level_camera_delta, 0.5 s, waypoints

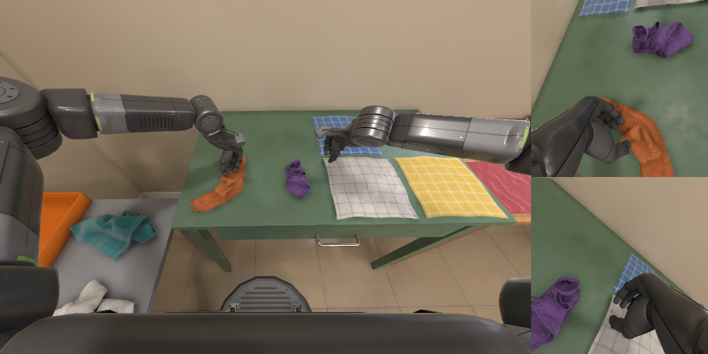R 214 448 427, 0 100 -1, -1 1 100, 20, tips 15 29 124, 21 64 125, 4 65 125, -13 65 121, -28 67 109. L -125 489 396, -24 91 -33, -54 -41 -74, 28, tips 15 -26 124, 21 -68 125, 4 -68 125, -12 -69 122, -27 -71 109. Base. Head 0 52. Camera 1414, 0 80 60, 100 0 0

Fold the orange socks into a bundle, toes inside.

R500499500500500500499t500500500i500500500m500500499r500500500l500500500 L459479466518514486501t500500500i500500500m500500500r500500500l500500500 B500500500
